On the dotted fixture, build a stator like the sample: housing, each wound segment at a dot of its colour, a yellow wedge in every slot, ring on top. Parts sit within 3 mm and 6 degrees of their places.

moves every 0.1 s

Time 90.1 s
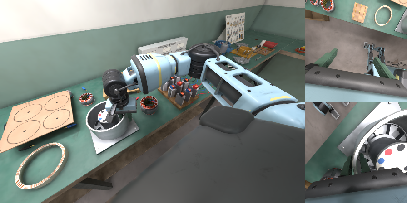C547 R472606316500600500400500492022e545544339 L392511198500600500580500560110e415492133 E464548

hold
R500498500
R499492500
R499483499
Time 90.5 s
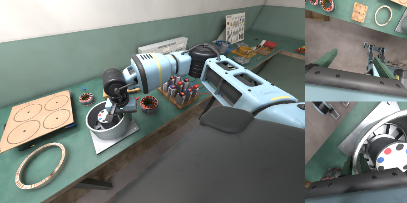C547 R472605316500600500400500492022e545544339 L392511198500600500580500560110e415492133 E464548

R499471499
R501460501500500500522
R506451506500503500500
R515452512500508500500
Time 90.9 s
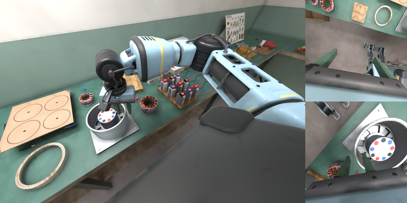C547 R472588317499600500400499493043e546536339 L392511198500600500580500560110e415492133 E464548

R530469524500515500500e535485503
R542488535500521500500e547494503
R547499539499524500500e552501501
R548501539499524500500e551503498
